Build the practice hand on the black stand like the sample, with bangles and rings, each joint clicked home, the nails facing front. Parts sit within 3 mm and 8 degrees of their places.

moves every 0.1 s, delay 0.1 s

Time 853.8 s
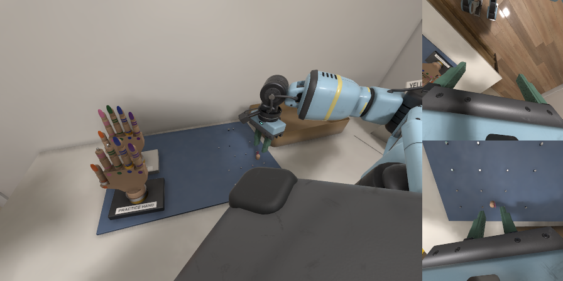C540 R546606365501600500454500589032e611548325 L432533227501600500438501422110e391515173 E448540

R500523500500498500500
R500526500
R500523500
R500517500
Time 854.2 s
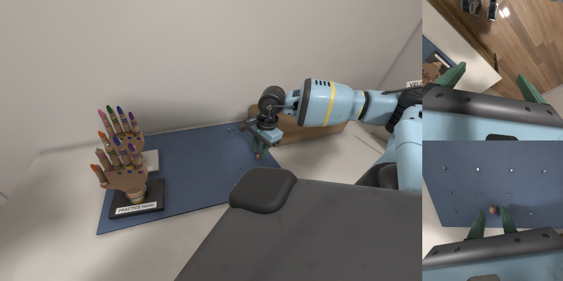C540 R546616365501600500453500588032e611547325 L432533227501600500438501422110e391515173 E448540

R500510500
R500504500
R499501500
hold
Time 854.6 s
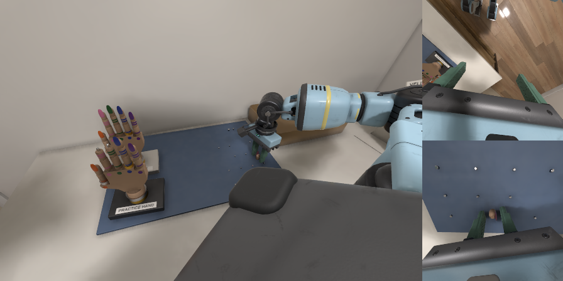C540 R546619365501600500453500588032e610547326 L432533227501600500438501422110e391515173 E448540

R500500500500500500468
hold
hold
hold
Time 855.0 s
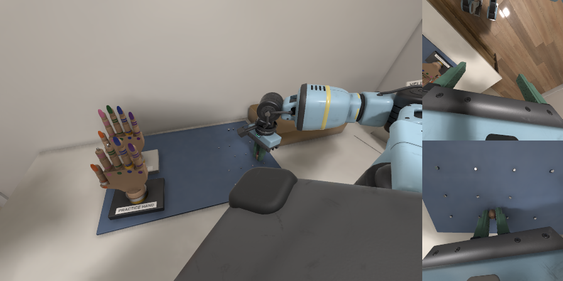C540 R546619365501600500453500588014e610547326 L432533227501600500438501422110e391515173 E448540

hold
hold
R498487500500496500500
R494474499500490500500e501502500
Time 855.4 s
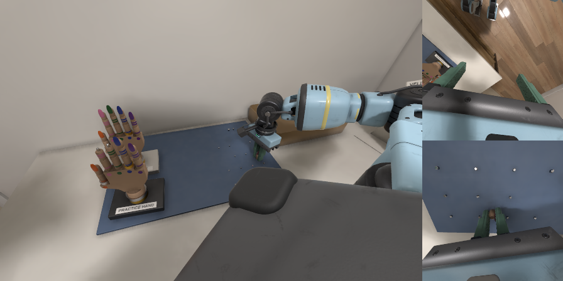C540 R546619365501600500452500588014e610547326 L432533227501600500438501422110e391515173 E448540

R485465498500482500500e495502505
R476462497500475500500e488500512
R468461495500471500500e481497519
R462462493500469500500
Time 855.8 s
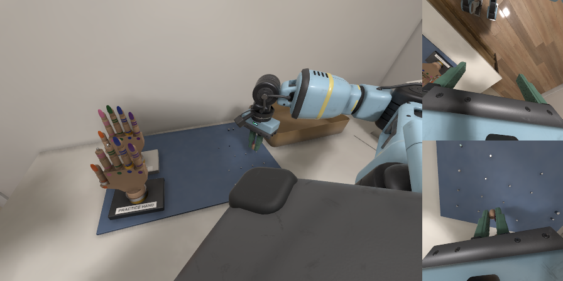C539 R538604364500600501428500570014e608547329 L432533227501600500438501422110e391515173 E448540

R459463491501468500500
R458465490501468500500
R457467489500469499500
R456468489500469499500
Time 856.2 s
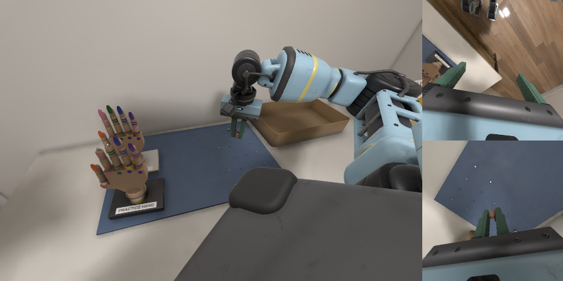C539 R520588361500600502404499529014e596544339 L432533227501600500438501422110e391515173 E448540

R455470487501468500500
R455472485501468500500e457484516
R454472484501468499500e454481514
R454474484501469499500
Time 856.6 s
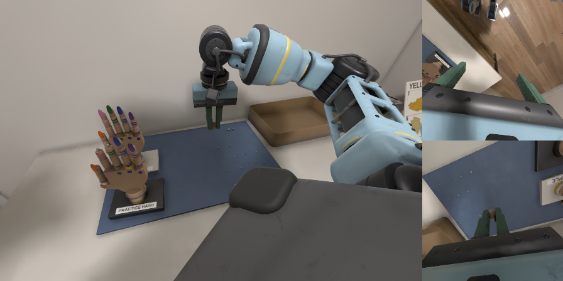C540 R500575355500600502402500481014e578539348 L432533227501600500438501422110e391515173 E448540

R454476482501469499500
R454476480501468500500
R454478479500468499500
R453480478500468499500e450481496
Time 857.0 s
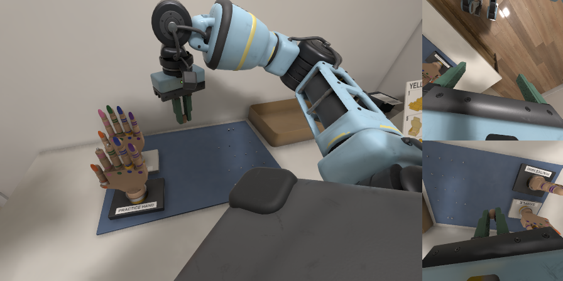C540 R480564347500600503422502438014e556531352 L432533227501600500438501422110e391515173 E448540

R453482477501468499500e452475491
R453483475501468499500e454477488
R453486473501468500500
R454491473501469499500
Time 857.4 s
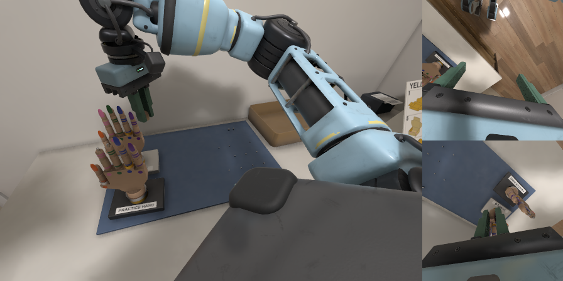C539 R459556337500600504460504408014e535522349 L432533227501600500438501422110e391515173 E448540

R456496472501470499500
R458500472501471499500
R469509478501475499500
R479514484501481500500
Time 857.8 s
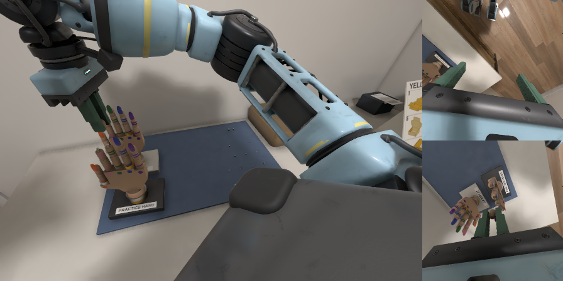C540 R440555326500600505503505400014e514520342 L432533227501600500438501422110e392515173 E448540

R491510493500490500500
R498504498
hold
hold
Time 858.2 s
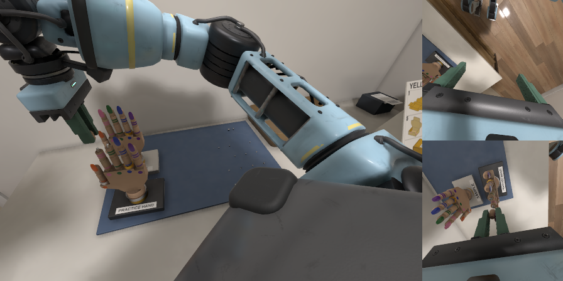C540 R436559323500600506517506402014e509522340 L432533227501600500438501422110e391515173 E448540

R500508500
R500516500e501503502
R500517500
R500512500
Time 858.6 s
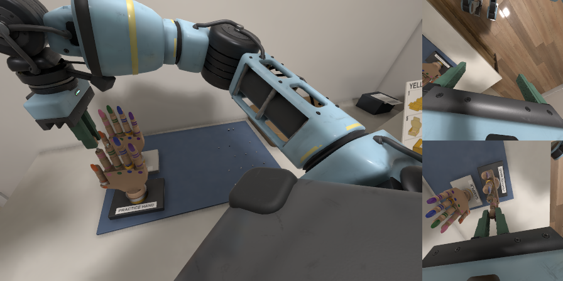C540 R436563323500600506516506402014e509523340 L432533227501600500438501422110e391515173 E448540

R499507500
R499503500
R500502499
R501502499
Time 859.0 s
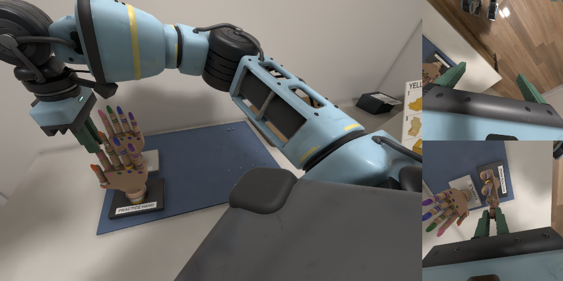C539 R436566323500600506516506402014e509524341 L432533227501600500438501422110e391515173 E448540

R502502500
R502503501
R500503502
R499504502
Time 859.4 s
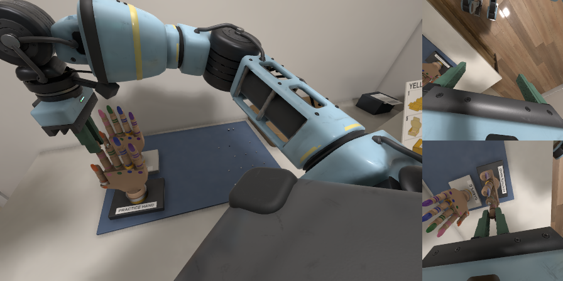C539 R437566323500600506516506402014e510524341 L432533227501600500438501422110e391515173 E448540

R499507501
R500509500
hold
R500507500
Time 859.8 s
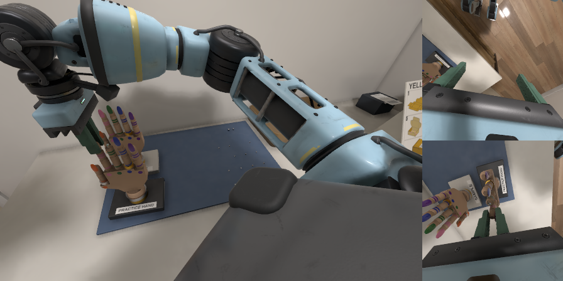C539 R436567323500600506516506402014e509525341 L432533227501600500438501422110e391515173 E448540

hold
hold
R500508500
R500511500
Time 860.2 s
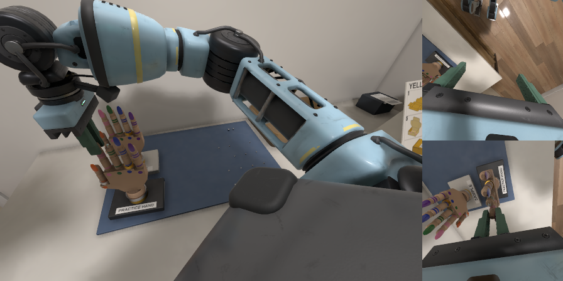C539 R436567323500600506516506402014e509525341 L432533227501600500438501422110e391515173 E448540

R501511501
R501510501500499499500
R501505501
R501499500
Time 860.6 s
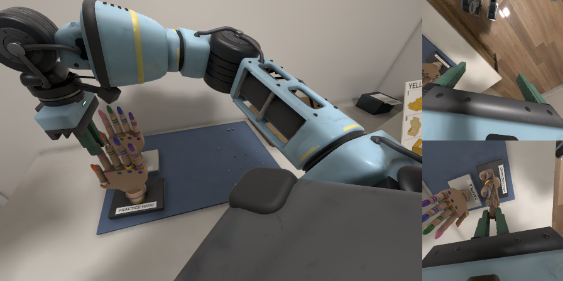C539 R436568323499600506517506402014e510525342 L432533227501600500438501422110e391515173 E448540

R500498500
hold
hold
R501498500
R501498500500500500518
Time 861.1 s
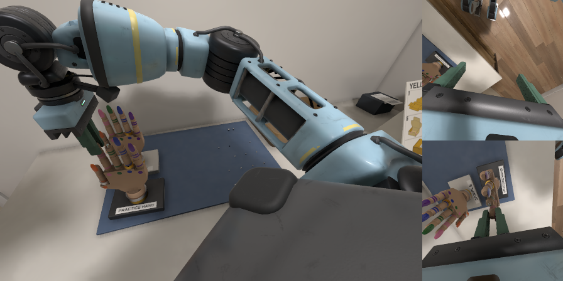C540 R436567323500600506517506402014e509525341 L432533227501600500438501422110e391515173 E448540

hold
hold
hold
R499499500
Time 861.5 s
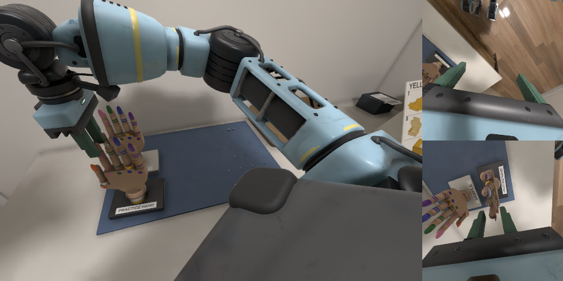C539 R436567323500600506517506402032e509525341 L432533227501600500438501422110e391515173 E448540

R500488500
R500477500
R500471500
R500474500
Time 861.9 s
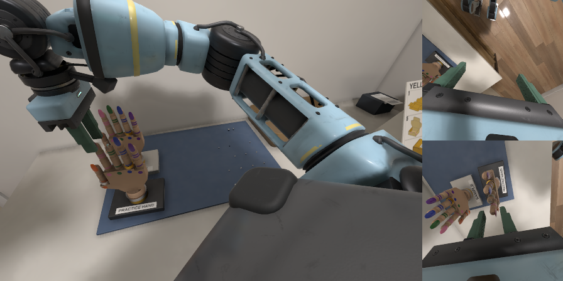C540 R436562323500600506517506402032e509523340 L432533227501600500438501422110e391515173 E448540

R500483500
hold
hold
hold
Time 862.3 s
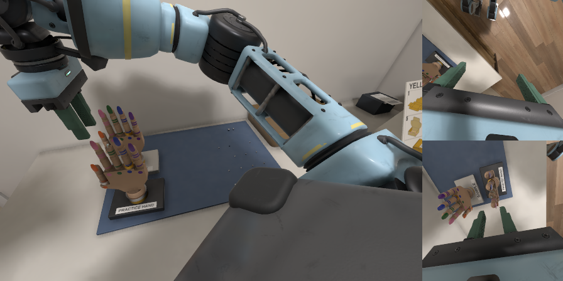C540 R436554323500600506517506402032e508519339 L432533227501600500438501422110e391515173 E448540

B501500504
B502501517
B505502535
B508504550
B509505560
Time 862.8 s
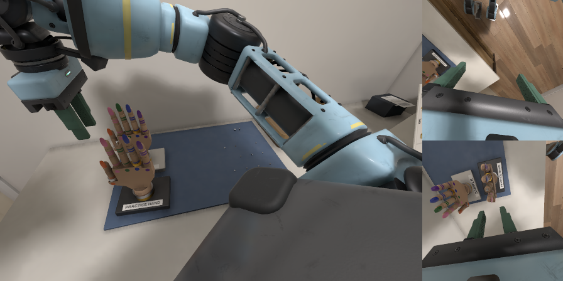C540 R436554323500600506517506402032e508519339 L432533227501600500438501422110e391515173 E447540

B509505564
B509504560
B508503551
B506503536
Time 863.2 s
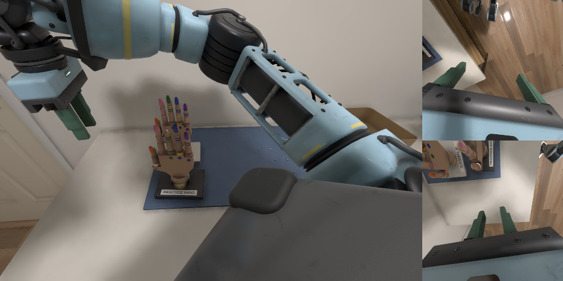C539 R436555323500600506517506402032e509519339 L432533227501600501438501422110e392515173 E448540

B503502518
hold
hold
hold
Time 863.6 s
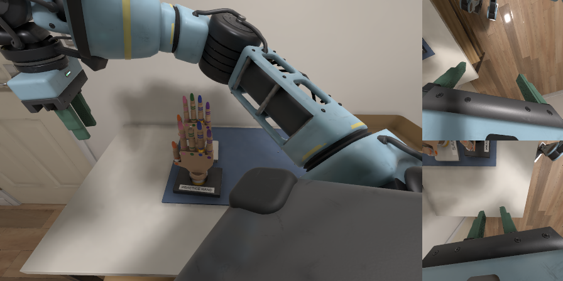C539 R436555323500600506517506402032e509519339 L432533227501600501438501422110e392515173 E448540

hold
hold
hold
hold
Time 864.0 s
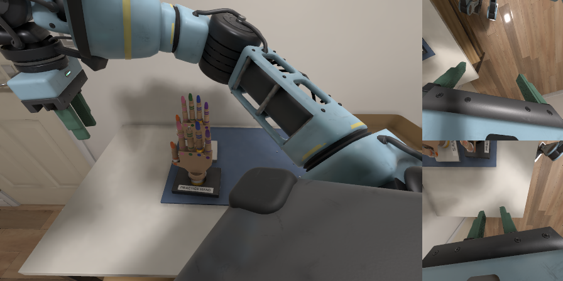C540 R436555323500600506517506402032e509519339 L432533227501600500438501422110e392515173 E448540

R500500513500508500500
R499501527500517499500
R501508540499524499500
R504516547498529498500
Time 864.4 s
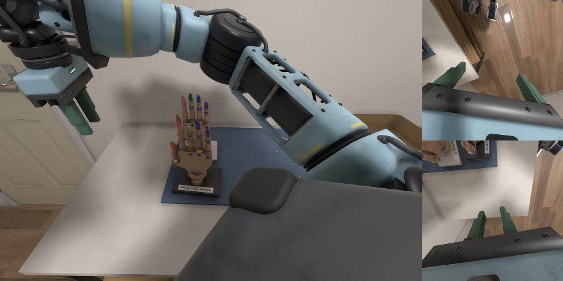C539 R436555329501600506505506400032e509520339 L432533227501600500438501422110e391515173 E448540

R508522549498532498500
R510525548499532498500
R514527547499532499500
R517527544498531499500
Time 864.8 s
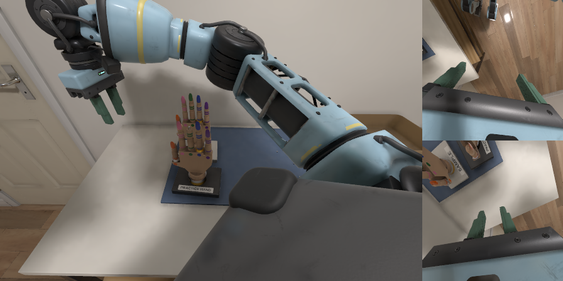C540 R440563349506600502461504408032e512525342 L432533227501600500438501422110e391515173 E448540

R521528543497531499500
R523529541497532499500
R525529538497532499500
R527528536497531499500
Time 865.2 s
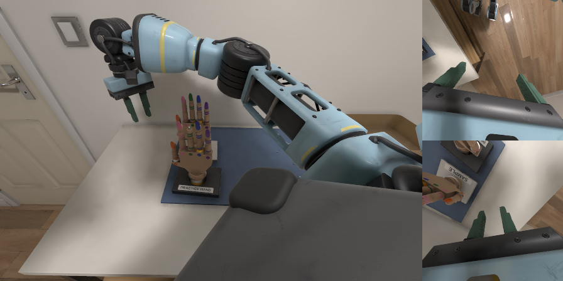C540 R449576367507600494423502437032e518532347 L432533227501600500438501422110e391515173 E448540

R531529534496531499500e523513509
R532529531496531499500e524511508
R535530529496532500500
R535530527497531500500
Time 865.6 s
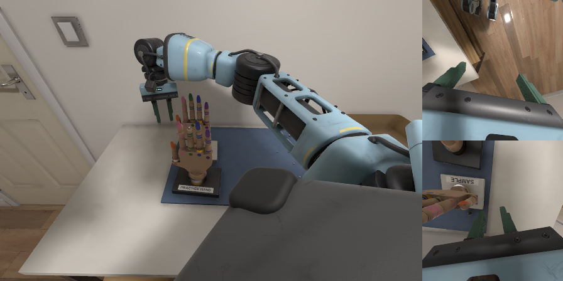C540 R463588382504599486402501479032e527538351 L432533227501600500438501422110e391515173 E448540

R536529524497530500500
R536528520496529500500
R530524514497524501500
R522520509498519501500
